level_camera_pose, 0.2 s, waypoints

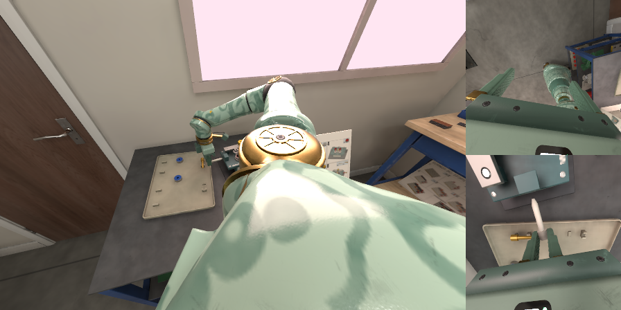R -113 514 518, 2 100 1, 36 0 -93, 17. L -494 168 -293, -1 100 0, 27 0 96, 110. Base. Head -74 42. Camera 592, 0 67 74, 100 0 0
R472628380502600501536500407017 L376542177499600500527500596110 B500500500 E500500

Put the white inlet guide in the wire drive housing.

R473629380501600501536500407000
